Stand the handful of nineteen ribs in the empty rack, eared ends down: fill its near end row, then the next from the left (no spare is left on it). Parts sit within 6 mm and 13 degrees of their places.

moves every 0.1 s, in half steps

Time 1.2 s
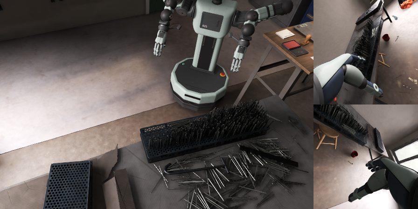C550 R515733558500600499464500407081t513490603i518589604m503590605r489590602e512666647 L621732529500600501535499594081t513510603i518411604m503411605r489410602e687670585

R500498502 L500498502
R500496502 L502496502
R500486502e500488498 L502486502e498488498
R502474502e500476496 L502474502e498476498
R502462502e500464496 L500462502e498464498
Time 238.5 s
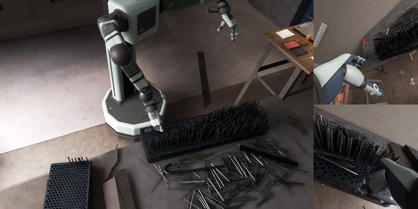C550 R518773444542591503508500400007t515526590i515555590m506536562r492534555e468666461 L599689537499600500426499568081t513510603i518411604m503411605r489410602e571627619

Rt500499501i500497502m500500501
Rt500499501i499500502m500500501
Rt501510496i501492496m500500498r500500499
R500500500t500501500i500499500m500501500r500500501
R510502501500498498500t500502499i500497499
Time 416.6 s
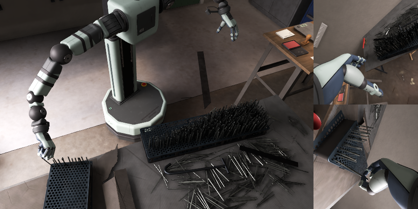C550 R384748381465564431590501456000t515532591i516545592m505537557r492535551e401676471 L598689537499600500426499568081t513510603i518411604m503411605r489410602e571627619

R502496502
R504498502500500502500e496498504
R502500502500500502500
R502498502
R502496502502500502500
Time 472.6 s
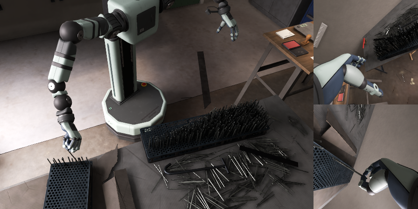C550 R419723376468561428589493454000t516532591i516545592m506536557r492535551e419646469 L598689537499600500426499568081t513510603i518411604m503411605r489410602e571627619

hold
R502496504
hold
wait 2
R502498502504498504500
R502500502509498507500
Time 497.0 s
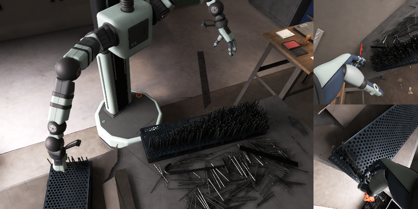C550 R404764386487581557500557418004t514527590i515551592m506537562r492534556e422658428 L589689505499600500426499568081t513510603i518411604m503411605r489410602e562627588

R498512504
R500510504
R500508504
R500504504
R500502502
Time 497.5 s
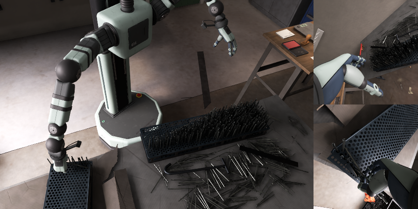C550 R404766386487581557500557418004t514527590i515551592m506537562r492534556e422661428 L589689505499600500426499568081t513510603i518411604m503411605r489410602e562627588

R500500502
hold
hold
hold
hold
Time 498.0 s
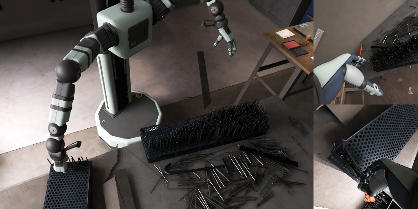C550 R404767386487581557500557418004t514527590i515551592m506537562r492534556e422661428 L589689505499600500426499568081t513510603i518411604m503411605r489410602e562627588

hold
hold
R502498502
R502500502t500501500i500498500
R502500502t500505500i500495500
hold
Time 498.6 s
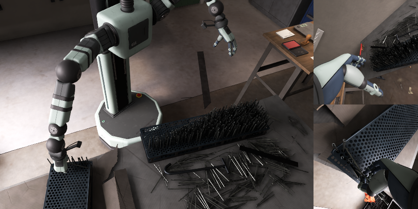C550 R404767386487581557500557418002t514529590i515550592m506537562r492534556e422661428 L589689505499600500426499568081t513510603i518411604m503411605r489410602e562627588

Ri501495500
Rt500503500i501495499
Rt500503500i501495499
Rt500500499i500498499r500500499
Rt500502498i500498498m500500498r500500498
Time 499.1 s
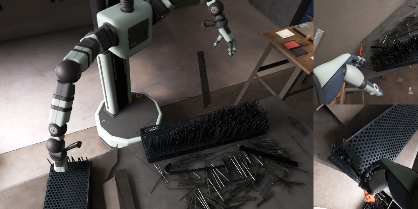C550 R404767386487581557500557418000t514532591i516545592m506537562r492534555e422661428 L589689505499600500426499568081t513510603i518411604m503411605r489410602e562627588

Rm500500497
Rt501504498i501497499r500500497
Rm500500497
Rm500500497r500500498
Rr500500498
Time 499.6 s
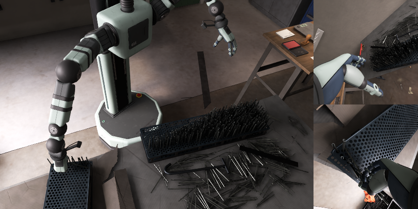C550 R404767386487581557499557418000t515531591i516545592m506537558r492534552e422661428 L589689505499600500426499568081t513510603i518411604m503411605r489410602e562627588

hold
hold
R500494502
R500492502m500500499r500501499
R500488502
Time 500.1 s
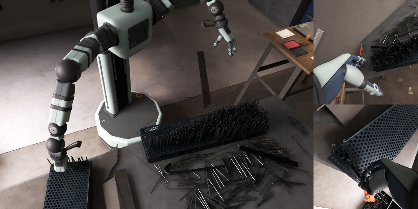C550 R404766386487581557499557418000t515531591i516545592m506537556r492534550e422661428 L589689505499600500426499568081t513510603i518411604m503411605r489410602e562627588

R500488500
R502488500
R500488500
R500486500
R500482500
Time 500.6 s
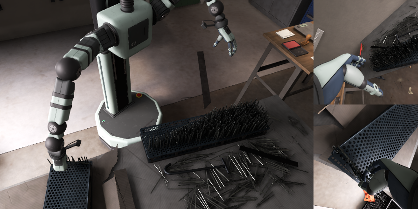C550 R404763386487581557499557418000t515531591i517544592m506537556r492535550e422659428 L589689505499600500426499568081t513510603i518411604m503411605r489410602e562627588

R502480500
R502480500
R502480500
R502480500
R502480500
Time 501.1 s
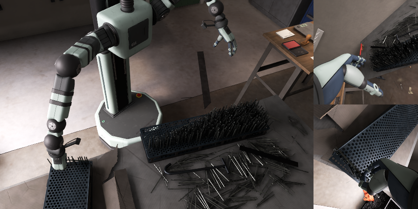C550 R405759385487581557500557418000t515532591i517544592m506537556r492535550e423655429 L589689505499600500426499568081t513510603i518411604m503411605r489410602e562627588

R500480500
R500480500
R502480500
R502484502
R500488502
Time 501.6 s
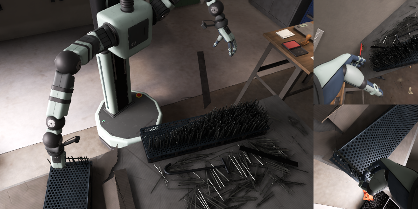C550 R405754385487581557500557418000t515532591i517544592m506537556r492535550e423652430 L589689505499600500426499568081t513510603i518411604m503411605r489410602e562627588

R500490502
R500492500
R500494502t501505497i500498499
R500496502
hold
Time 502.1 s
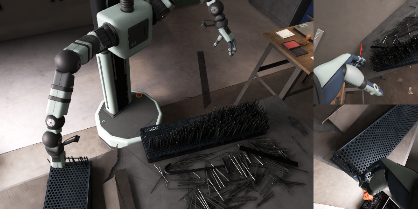C550 R405753384487581557500557418000t515532590i516544592m506537556r492535550e423651430 L589689505499600500426499568081t513510603i518411604m503411605r489410602e562627588

hold
hold
R501496494
R502492484
R503490474
R503490468
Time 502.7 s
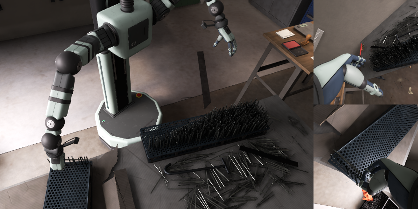C550 R405752381487581557500557418000t515532590i516544592m506537556r492535550e423653430 L589689505499600500426499568081t513510603i518411604m503411605r489410602e562627588

R503490466
R505488466498498502500
R505488472494494503500
R504488480489490505500
R503490488487486507500
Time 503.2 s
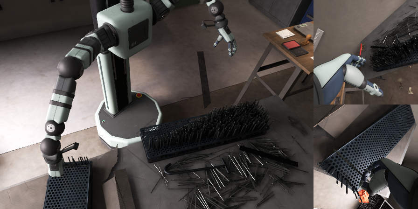C550 R406750373483583553501554416000t515532590i516544592m506537556r492535550e425657428 L589689505499600501426499568081t513510603i518411604m503411605r489410602e562627588

R505490490485484509500
R503490492483482510500
R505490492481480512500
R503490492481478512500
R505490490481478512500
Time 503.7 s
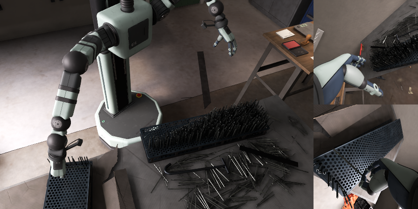C550 R407748369467587536512542410000t515532590i516544592m506537556r492535550e431651429 L589689505499600500426499568081t513510603i518411604m503411605r489410602e562627588

R505490490481478512500
R505490490479476512500
R503490492479476512500
R505490492481478512500
R505490490481478514500
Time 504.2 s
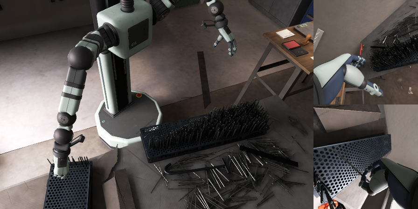C550 R408746365452587512527528408000t515532590i516544592m506537556r492535550e436647431 L589689505499600500426499568081t513510603i518411604m503411605r489410602e562627588

R503492490481478514500
R503492492479478512500
R505492492479478512500
R506488499481478512500
R508488505481478512500
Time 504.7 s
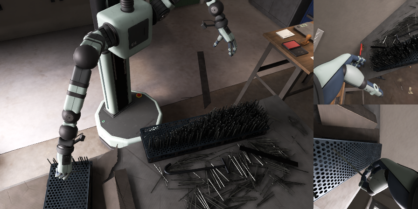C550 R409744362442580486543515411000t515532590i516544592m506537556r492535550e441646432 L589689505499600501426499568081t513510603i518411604m503411605r489410602e562627588

R511486513479478512500e510490505
R512486517479478512500
R512486519481478512500
R512486519481478512500
R512486519481476512500
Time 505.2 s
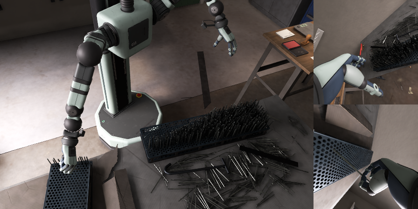C550 R412740365439569461559506419000t515532590i516544592m506537556r492535550e444643433 L589689505499600500426499568081t513510603i518411604m503411605r489410602e562627588

R512488519481476512500
R512488517481478512500
R510488517479478512500
R510488519479478512500
R510486519481478512500
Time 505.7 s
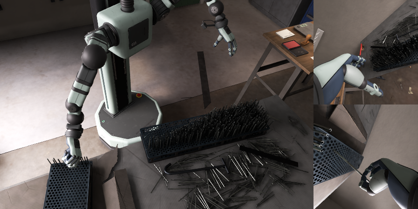C550 R415737368443553437574500433000t515532590i516544592m506537556r492535550e448646432 L589689505499600500426499568081t513510603i518411604m503411605r489410602e562627587

R510486517481478512500
R508486517481480512500
R509488515483482510500
R507490513485484509500
R503492510487486507500
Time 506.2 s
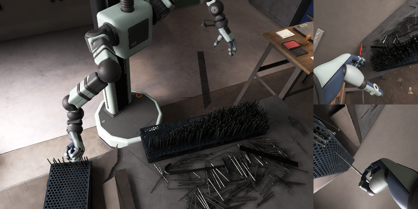C550 R418734372451536421585499447000t515532590i516544592m506537556r492535550e461664430 L590689505499600500426499568081t513510603i518411604m503411605r489410602e562627587

R503492508489490505500
R503494506494492503500
R501496506496496502500
hold
R498496504498500500500
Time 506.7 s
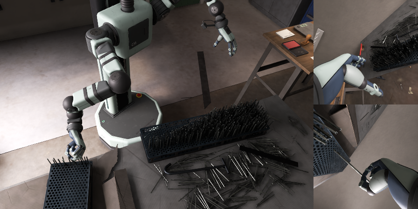C550 R419733373454531417588499452000t515532590i516544592m506537556r492535550e468677432 L590689505499600500426499568081t513510603i518411604m503411605r489410602e562627588

hold
R500498502
R500498502
hold
hold
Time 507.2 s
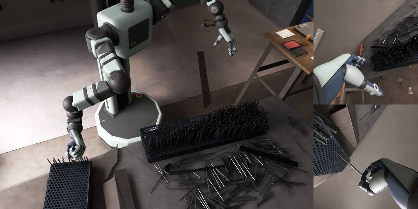C550 R419733373454531416588499452000t515532590i516544592m506537556r492535550e468677432 L590689505499600500426499568081t513510603i518411604m503411605r489410602e562627588

hold
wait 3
R499506508498500502500
R501514514496500504500
R502520520494500503500
R504524522494500503500
